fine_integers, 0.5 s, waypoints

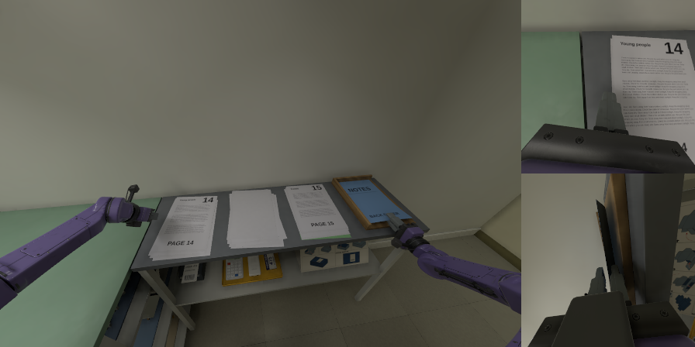R 548 -646 903, 100 -3 -7, -7 0 -100, 13. L 680 360 932, 55 -15 -82, -27 -96 0, 0. Base. Camera 137 -13 1510, 80 -12 -59, -15 -99 0
54812,-64630,90298,-12465,12814,-11999,1271,67968,35967,93159,28974,-3949,9096,0,0,0,0

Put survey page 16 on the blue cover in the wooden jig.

49939,-64502,90337,-12471,12815,-11993,1271,67860,35826,93194,28975,-3940,9099,0,0,0,-4
